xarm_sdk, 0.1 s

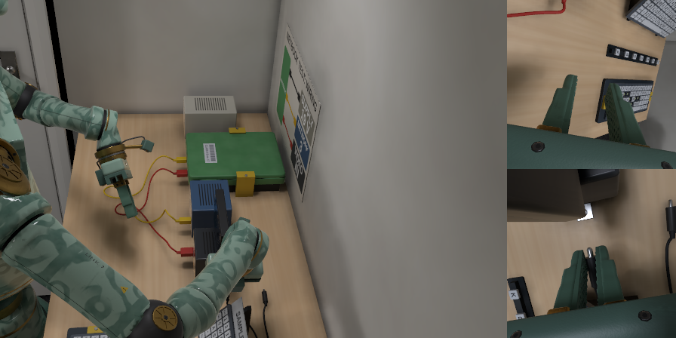R 452 -258 87, 3 31 -95, 94 -34 -8, 11. L 324 -27 156, 5 -70 -71, -32 -69 65, 30. Base. Camera 51 -929 1064, 42 65 -64, 87 -49 8
right.set_servo_cartesian([452.4, -258.4, 86.8, -174.9, -17.7, 68.5])
right.set_gripper_position(82)
left.set_servo_cartesian([323.8, -27.3, 155.9, 137.7, -15.1, -11.7])
left.set_gripper_position(230)
base.move(0.0, 0.0, 0.0)

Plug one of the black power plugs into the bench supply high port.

right.set_servo_cartesian([408.8, -236.5, 88.1, -170.0, -20.3, 58.9])
right.set_gripper_position(2)
left.set_servo_cartesian([323.8, -27.3, 155.8, 137.8, -15.2, -11.7])
base.move(0.2, -0.1, 0.0)
